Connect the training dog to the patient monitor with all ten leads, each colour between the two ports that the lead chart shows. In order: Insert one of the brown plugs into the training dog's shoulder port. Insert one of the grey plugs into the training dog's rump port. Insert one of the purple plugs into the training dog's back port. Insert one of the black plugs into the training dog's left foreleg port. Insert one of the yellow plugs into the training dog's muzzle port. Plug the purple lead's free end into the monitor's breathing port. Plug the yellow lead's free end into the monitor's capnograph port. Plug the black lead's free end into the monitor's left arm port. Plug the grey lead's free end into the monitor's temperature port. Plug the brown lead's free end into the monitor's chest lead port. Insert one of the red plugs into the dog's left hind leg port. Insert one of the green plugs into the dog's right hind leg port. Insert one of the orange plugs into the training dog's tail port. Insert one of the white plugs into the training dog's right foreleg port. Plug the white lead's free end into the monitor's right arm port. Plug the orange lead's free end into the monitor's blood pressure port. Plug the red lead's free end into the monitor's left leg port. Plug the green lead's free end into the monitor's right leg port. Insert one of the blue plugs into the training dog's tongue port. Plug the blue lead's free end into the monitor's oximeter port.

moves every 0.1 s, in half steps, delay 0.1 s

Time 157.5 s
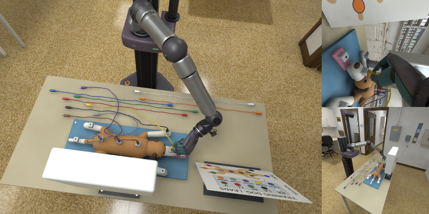C564 R534737312419559504489492401000t516537624i516558626m506545563r490543556l478541551e528654391

R497522514
R495522509t504533483
R495522504
R496520500
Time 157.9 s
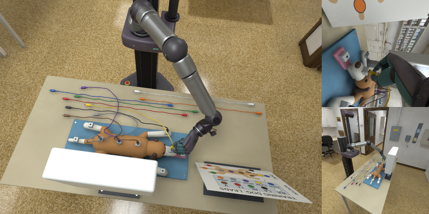C564 R534737312419558504489491401000t513538623i516559626m506545563r490543556l478541551e529655391

R493520501
hold
hold
hold
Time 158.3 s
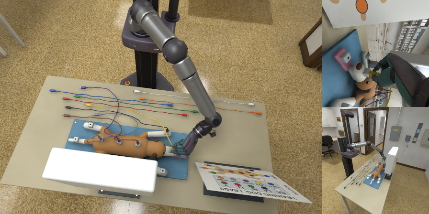C564 R534739311419559504489492401000t513538623i516559626m506545563r490543556l478541551e529656390

hold
R495504504
R495500504
R496496503
R496492503
R498492503
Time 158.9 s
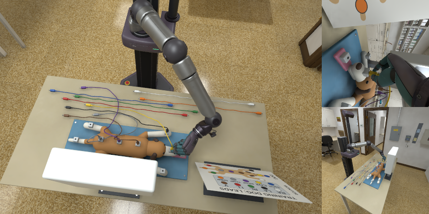C564 R534738311419559505489493401000t513538623i516559626m506545563r490543556l478541551e528656390

Rt505529486i506467483
Rt504524489i505471486m500501499
Rt505528487i506468484
Rt505531484i507465481
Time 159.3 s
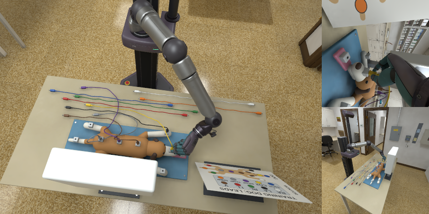C564 R534738311419559505489493401000t515538623i516559626m506545562r490543556l478541551e528655390

Rt505533483i507464480
Rt502517493i503480492
Rt500499500i501500500
Rt500498500i500502500
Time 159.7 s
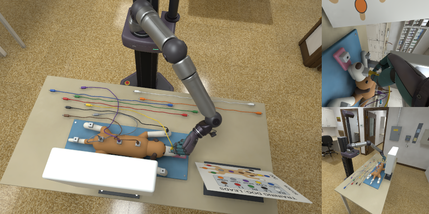C564 R534738311419559505489493401000t515537623i516559626m506546562r490543556l478541551e528655390

Rt500496500i500504500
Rt500493500i500507499m500499503r500499502l500499501
Rt500492500i499506499r500500504l501497503
Rt500495501i499503500m500499507r500499505l501498505
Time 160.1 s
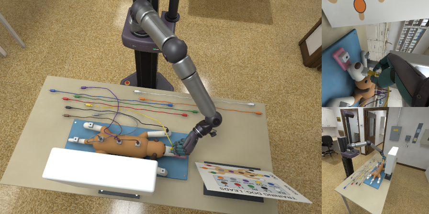C564 R534737311419559505489493401008t515531624i516565626m506545564r490543557l478541552e528655390

Rm500499504r500497505l500499503
R506494501m500499507r500497504l500500502
R523486499m500500505r500498503l500501503
R539478496m500500505
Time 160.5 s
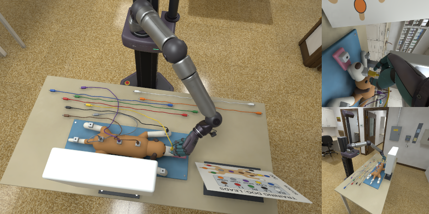C564 R535737311419559505489493401012t515528625i515567626m507543570r490540563l478539556e529656391

R548472497r500500502l500500503
R552454497498502499500i500499500
R557430497495506497500
R526410503490518490500r500501501
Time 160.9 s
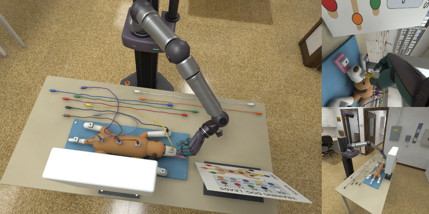C564 R543732310420559505488493401012t515528625i515566626m507543574r490540565l478539559e533658392

R472404514480530482500
R418404523473542474500
R388410529470546472500e424386506
R377418537468550471500e418388512
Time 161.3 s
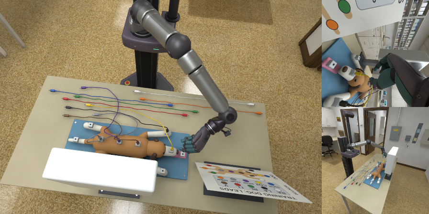C564 R539717312428568511470484406012t515528625i515566626m507543574r490540566l478539559e526644393

R375430545465554472500e417398518
R372448557464556473500e418406523
R372468571463558475500
R370482581462560477500
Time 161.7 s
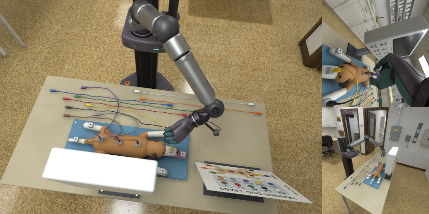C564 R519707319444582515441474423012t515528625i515566626m507543574r490540566l478539559e512627397

R372490587462562479500
R374494590462564481500
R376498591462564486500
R376498591461566488500
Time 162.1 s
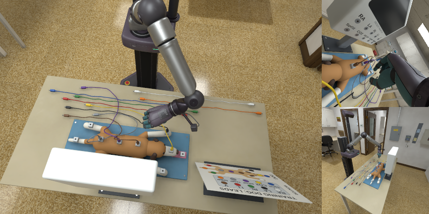C564 R499706333460591513416469455012t515528625i515566626m507543574r490540566l478539559e500615403

R376498591459568491500
R376498591460570494500
R378500592462570495500
R378500592461570497500
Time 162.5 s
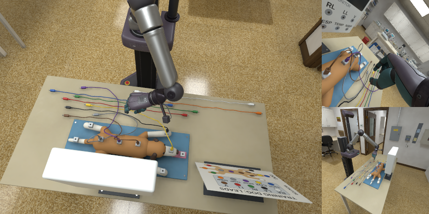C564 R479706347468595505405469497012t515528625i515566626m507543574r490540566l478539559e492608411

R381500592461570501500
R381498592460572505500
R383498591461574508500
R383502591463574509500e475484525
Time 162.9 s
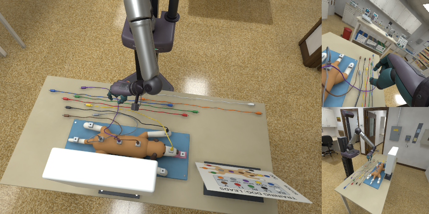C564 R460706362468595495413473541012t515528625i515566626m507543574r490540566l478539559e486603417

R385508592463574509500
R392524591466570511500
R406548592470564513500
R417570591475558516500
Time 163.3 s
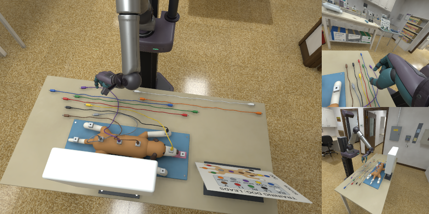C564 R441708376460591490440481578012t515528625i515566626m507543574r490540566l478539559e481602419

R425584589480552516500
R431590587481550517500
R433592588481550517500
R435594588480548516500
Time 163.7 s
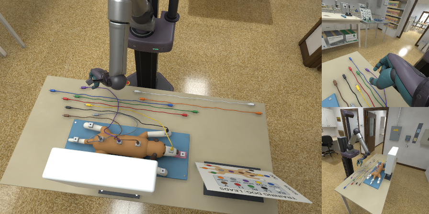C564 R428722390449586493468488594012t515528625i515566626m507543574r490540566l478539559e476609411

R434596587481548514500
R436602579483544514500
R441610566487536511500
R451610546491524509500
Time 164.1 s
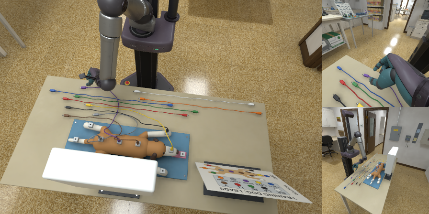C564 R417738404440580500495496600012t515528625i515566626m507543574r490540566l478539559e467620403

R467602527494514503500
R479578513
hold
R495518504
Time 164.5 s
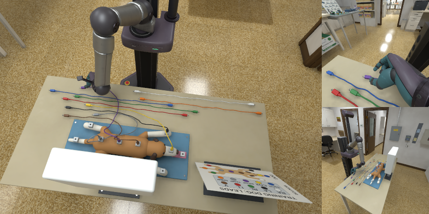C564 R411754409438579502503500600012t515528625i515566626m507543574r490540566l478539559e462632397

R499504502
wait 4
R502500501
hold
hold
R504502505500492500500e518502492
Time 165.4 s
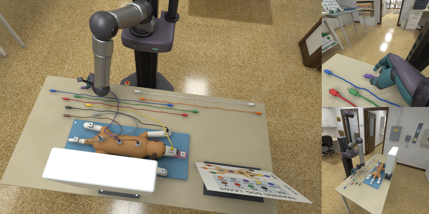C564 R411755409439579502503500600012t515528625i515566626m507543574r490540566l478539559e461633396

R505506507500484500500e526502489
R504508509499478502500e527504488
R501510510499480502500e520508488
R493516508500486500500
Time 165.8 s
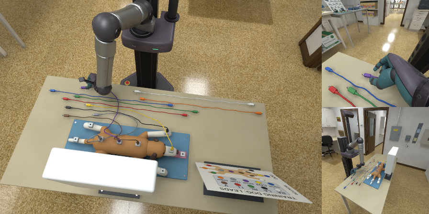C564 R411756409438579497495500600012t515528625i515566626m507543574r490540566l478539559e465633395

R488520505
R481524501
R479524500
R479526500
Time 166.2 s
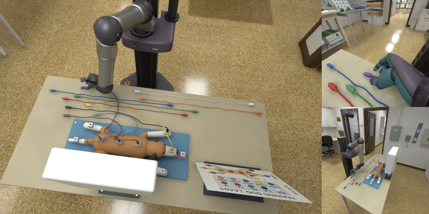C564 R409761410439579494490500600012t515528625i515566626m507543574r490540566l478539559e464637393

R482524499
R487518499
hold
hold
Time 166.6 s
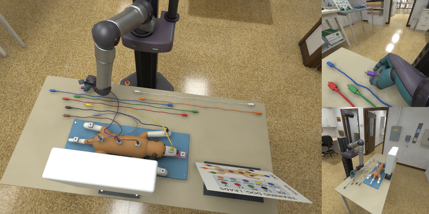C564 R406763409439579494490500600011t516528624i515566626m507543574r490540566l478539559e462640392

hold
Rt499505500i500494500
hold
Rt499505500i501493500
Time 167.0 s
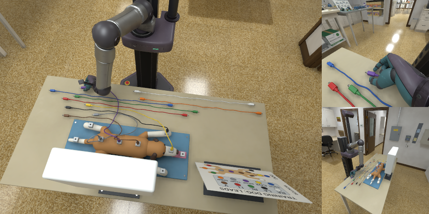C564 R406763410439579495490499600006t516532625i515562626m507543574r490540566l478539559e462640392

Rt499505500i501492500
Rt499505500i501492500
Rt499505500i501493499
Rt499507498i501491497
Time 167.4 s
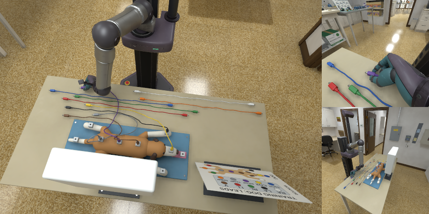C564 R406763409439579494490500600002t517534625i516558627m507543574r490540566l478539559e462640392

Rt500513495i502485494m500500497r500500497l501500498
Rt500518492i503480491
Rt500518493i503481492m500500497l501501497
R500504500t500519493i503480492m500500497r500500497
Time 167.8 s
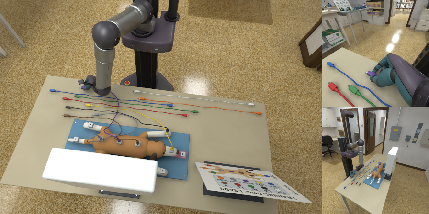C564 R406763410439579494490499600001t516534624i516557626m507543571r491540563l479539557e462640392

Rm500500497l500500498
R500502500m500500497r499500497l500500498
R500492500
R500478500m500500497r500500497l500501498
R500456500t501516495i503483494m500500497l500501498
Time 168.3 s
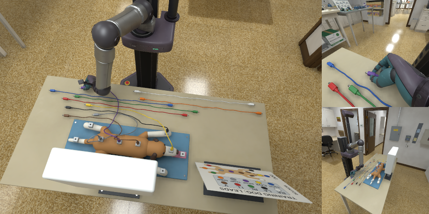C564 R406763409439579494490500600001t516534624i516557626m507544568r490540560l479540554e462639393

R504434497t500511497i502488496m500500497r500501497l500501498
R507408488500496500500t501509498i502490497m500501497l500501498
R513388473500494500500
R518376455500490500500t501510497m500501499r500502499
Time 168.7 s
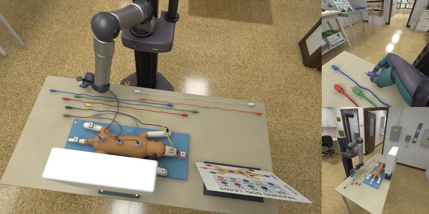C564 R406752408439579493489500599002t516534625i516557626m507544564r490541557l478541552e465627399

R524374440500486500500t500511497i501489496e548408558
R526376432500484500500t501513496i502487495
R528378429500484500500t501514496i502485495
R527378426500484500500t502516495i503484494
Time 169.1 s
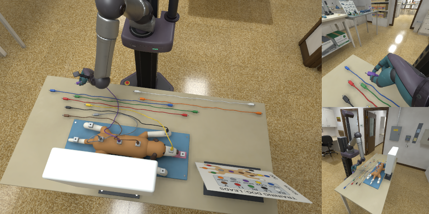C564 R410731398440579489481500598002t516534625i516557626m507545563r490543556l478542551e472612409

R527380426500482500500t502518494i503482493
R529380427500482500500t502519493i503480492
R530382425500482500500m500500499
R537392417500478500500
